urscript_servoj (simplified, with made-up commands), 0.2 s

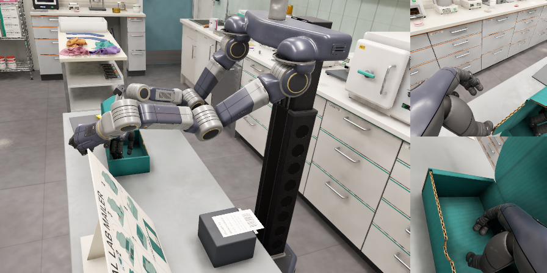R joints 9 37 -34 75 32 -71 -19, 569 -27 877, 0 0 -100, 71 70 0, 38, tips 15 20 124, 24 73 125, 7 73 125, -10 40 66, -22 39 60. L joints -8 62 36 52 14 -87 -18, 676 122 1014, -13 -57 -81, -97 24 -2, 56, tips 15 -12 124, 24 -82 125, 6 -82 125, -10 -40 66, -21 -39 60. Torso joints 609. Base. Camera 692 1060 1519, -33 -83 -46, -94 34 7
right: servoj([0.1499, 0.6523, -0.5885, 1.3167, 0.5672, -1.2476, -0.3347])
right: rq_move(154)
right: set_thumb([0.015, 0.020, 0.124])
right: set_index([0.024, 0.073, 0.125])
right: set_middle([0.007, 0.073, 0.125])
right: set_ring([-0.010, 0.040, 0.066])
right: set_little([-0.022, 0.039, 0.060])
left: servoj([-0.1319, 1.0837, 0.6349, 0.9092, 0.2520, -1.5268, -0.3079])
left: rq_move(107)
left: set_thumb([0.015, -0.012, 0.124])
left: set_index([0.024, -0.082, 0.125])
left: set_middle([0.006, -0.082, 0.125])
left: set_ring([-0.010, -0.040, 0.066])
left: set_little([-0.021, -0.039, 0.060])
set_torso([0.609])
set_base([0.000, 0.000, 0.0000])

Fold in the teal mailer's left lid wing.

right: servoj([0.1486, 0.6403, -0.5937, 1.3027, 0.5563, -1.2387, -0.3339])
right: rq_move(152)
right: set_thumb([0.019, 0.019, 0.125])
right: set_index([0.023, 0.073, 0.126])
right: set_ring([-0.010, 0.040, 0.065])
right: set_little([-0.021, 0.039, 0.060])
left: servoj([-0.1742, 1.0211, 0.6471, 1.0077, 0.3061, -1.5613, -0.3570])
left: set_thumb([0.015, -0.011, 0.124])
set_base([0.000, 0.000, -0.0001])
